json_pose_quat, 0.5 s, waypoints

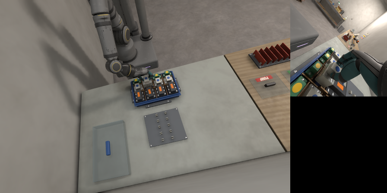R 307 88 121, 1 13 -99, -1 99 13, 23, tips 13 21 104, 17 56 105, 3 56 106. Base. Camera 781 102 773, -48 -6 -87, 19 97 -17
{"arm": {"position": [0.307, 0.088, 0.121], "rotation": [0.008, -0.006, 0.998, 0.067], "gripper": 0.023, "thumb": [0.013, 0.021, 0.104], "index": [0.017, 0.056, 0.105], "middle": [0.003, 0.056, 0.106]}, "base": [0.000, 0.000, 0.000]}

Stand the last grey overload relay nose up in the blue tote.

{"arm": {"position": [0.307, 0.088, 0.072], "rotation": [0.010, -0.007, 0.998, 0.066], "gripper": 0.008, "thumb": [0.014, 0.039, 0.099], "index": [0.017, 0.045, 0.102], "middle": [0.003, 0.050, 0.103]}}
